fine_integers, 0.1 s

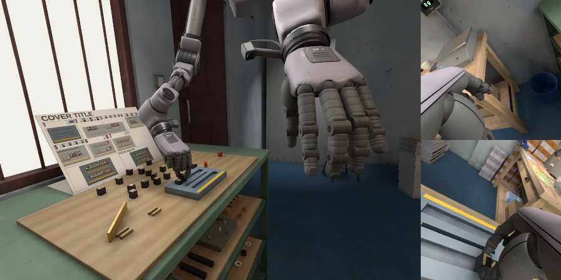R 313 -300 59, -1 0 -100, 60 80 0, 6, tips 15 32 124, 22 61 126, 5 45 63, -12 43 56, -28 40 51. L 622 -38 217, 0 0 -100, -100 0 0, 96, tips 15 12 123, 26 -105 124, 5 -106 125, -16 -106 122, -40 -102 103. Base. Camera 890 -128 292, -97 -12 -21, -12 99 -5
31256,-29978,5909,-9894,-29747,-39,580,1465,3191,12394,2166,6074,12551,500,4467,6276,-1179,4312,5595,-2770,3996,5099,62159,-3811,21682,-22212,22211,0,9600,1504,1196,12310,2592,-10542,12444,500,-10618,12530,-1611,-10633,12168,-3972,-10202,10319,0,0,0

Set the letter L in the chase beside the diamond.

31344,-30029,5409,-9889,-29764,-41,0,1792,4502,11989,2072,4853,12095,500,4474,6277,-1171,4321,5597,-2749,4003,5092,62149,-3828,21677,-22214,22216,-1,9600,1500,1194,12310,2592,-10540,12445,500,-10616,12531,-1611,-10633,12168,-3972,-10201,10319,-1,-6,1
